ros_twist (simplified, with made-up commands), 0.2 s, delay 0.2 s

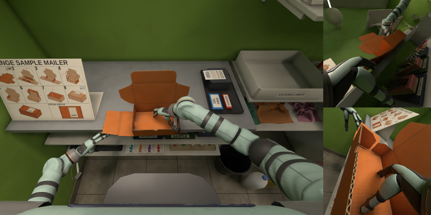R 431 -5 892, 2 2 -100, 55 84 3, 81, tips 12 -11 103, 17 89 104, 3 89 104. L 332 286 850, 52 -48 -71, -52 48 -71, 81, tips 13 11 103, 18 -89 104, 3 -90 105. Base. Head 0 54. Camera 64 0 1527, 58 0 -82, 0 -100 0

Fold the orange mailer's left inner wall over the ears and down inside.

right_twist: {linear: {x: 0.000, y: 0.000, z: 0.000}, angular: {x: 0.00, y: 0.00, z: 0.00}}
right_gripper: {position: 0.081}
right_thumb: {thumb_x: 0.000, thumb_y: 0.000, thumb_z: 0.000}
right_index: {index_x: 0.000, index_y: 0.000, index_z: 0.000}
right_middle: {middle_x: 0.002, middle_y: 0.006, middle_z: 0.005}
left_twist: {linear: {x: 0.017, y: -0.043, z: 0.132}, angular: {x: -0.12, y: -0.11, z: -0.24}}
left_gripper: {position: 0.080}
left_thumb: {thumb_x: 0.000, thumb_y: 0.000, thumb_z: 0.000}
left_index: {index_x: 0.000, index_y: 0.000, index_z: 0.000}
left_middle: {middle_x: 0.000, middle_y: 0.000, middle_z: 0.000}
cmd_vel: {linear: {x: 0.000, y: 0.000}, angular: {z: 0.00}}
head: {pan: 0.00, tilt: 0.00}
